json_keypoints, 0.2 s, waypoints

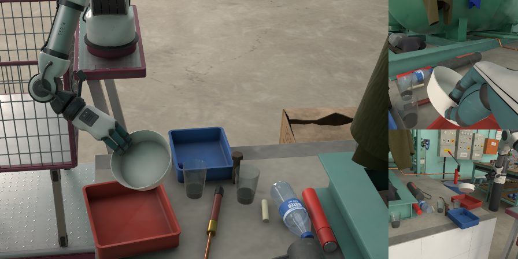R 287 -670 196, 57 14 -81, 50 -84 20, 0, tips 16 39 124, 22 53 126, 4 51 124, -12 53 122. Camera 257 -2023 1102, 13 83 -54, 99 -14 2
{"arm": {"points": [218.8, -687.0, 293.4, 282.3, -661.7, 194.2, 292.2, -678.6, 198.3], "thumb": [15.6, 38.9, 123.9], "index": [21.5, 53.3, 125.5], "middle": [3.9, 50.9, 123.9], "ring": [-12.2, 53.0, 122.1]}}

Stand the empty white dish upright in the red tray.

{"arm": {"points": [217.8, -683.5, 277.0, 271.5, -675.2, 169.6, 281.5, -691.6, 175.2], "thumb": [14.8, 73.4, 105.2], "index": [18.5, 28.1, 111.7], "middle": [4.5, 44.7, 120.6], "ring": [-11.4, 47.2, 119.8]}}
